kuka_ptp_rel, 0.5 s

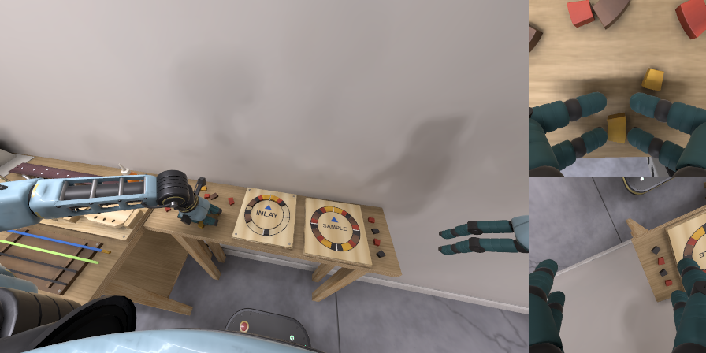R joints 107 103 -85 135 103 -108 -31, 294 -372 208, 0 0 -100, 42 91 0, 112, tips 19 -66 131, 19 66 131, -19 66 131, -19 -66 131. L joints 89 76 -113 131 -117 66 -30, 383 264 8, 20 0 -98, -4 -100 0, 18, tips 19 17 109, 19 -17 109, -19 -17 109, -19 17 109. Torso joints 729. Base. Camera 130 13 547, 65 12 -75, 17 -98 0

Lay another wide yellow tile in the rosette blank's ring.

L: PTP_REL {A1 0.41, A2 -0.27, A3 -0.78, A4 -0.26, A5 -0.16, A6 -0.40, A7 0.17}
L: GRIP(0.0)
L: SET_thumb({thumb_x 0.0, thumb_y -7.8, thumb_z 0.0})
L: SET_index({index_x 0.0, index_y 7.2, index_z -0.1})
L: SET_middle({middle_x 0.0, middle_y 1.8, middle_z 0.1})
L: SET_ring({ring_x 0.0, ring_y -3.4, ring_z -0.4})
